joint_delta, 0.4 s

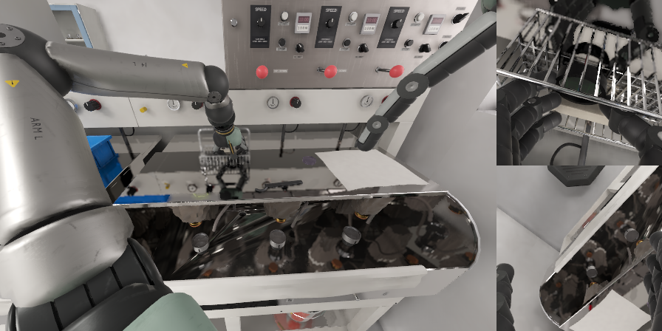R joints 163 8 -128 81 77 108 -144, 337 7 284, 0 0 -100, 0 100 0, 126, tips 0 -75 145, 23 74 147, 0 74 147, -23 74 147. L joints -5 129 11 116 -65 6 94, 517 502 32, 43 30 -85, -78 61 -17, 36, tips 0 28 145, 23 -30 147, 0 -25 146, -23 -24 146. Torso joints 811. Camera 121 63 349, 63 56 -54, 67 -75 0

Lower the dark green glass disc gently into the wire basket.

R500500499500501500500500 L502496488499512502503501t500501500i500500500m500499500r500500500
